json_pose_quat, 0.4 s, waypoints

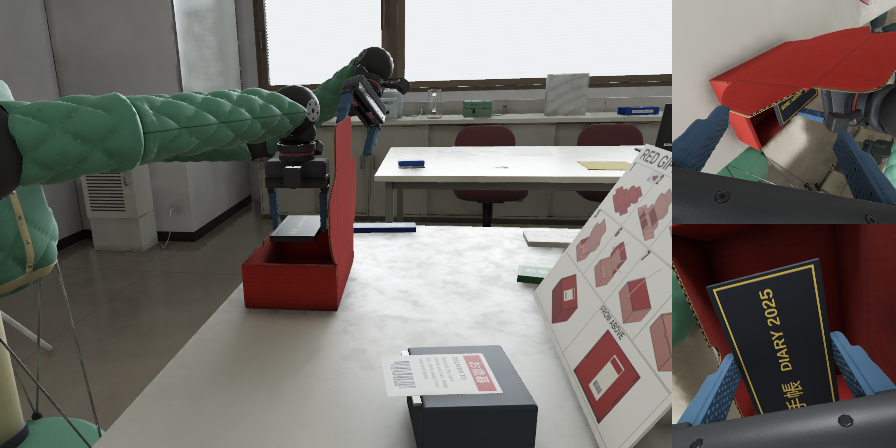R 764 173 876, 0 0 -100, 97 24 0, 79. L 802 375 1019, 4 -74 -67, -31 -64 70, 95. Base. Camera 1191 -664 1142, -37 89 -28, 92 38 -3
{"right": {"position": [0.764, 0.173, 0.876], "rotation": [0.001, 0.615, 0.788, -0.002], "gripper": 0.079}, "left": {"position": [0.802, 0.375, 1.019], "rotation": [0.400, 0.903, -0.133, 0.081], "gripper": 0.095}, "base": [0.000, 0.000, 0.000]}

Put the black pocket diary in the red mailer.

{"right": {"position": [0.764, 0.173, 0.828], "rotation": [-0.001, 0.614, 0.789, 0.001], "gripper": 0.066}, "left": {"position": [0.803, 0.376, 1.018]}}
